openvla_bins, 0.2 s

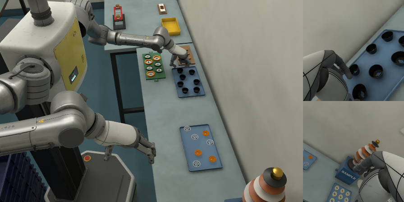R -64 147 812, 8 70 71, 100 -7 -4, 104, tips 9 -10 133, 25 112 135, 7 113 135, -11 113 131. L 169 -197 1707, 8 71 70, -98 -6 18, 29, tips 14 -19 122, 16 -82 123, 7 -47 80, -11 -43 71. Base. Camera 1920, -3 -70 -71

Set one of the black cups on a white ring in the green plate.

128 128 128 128 128 128 255 128 128 128 128 128 128 128 128 128 128 128 128 128 135 134 128 128 128 73 128 128 128 128 128 128 128 128 128 128 128 128 128 128 128
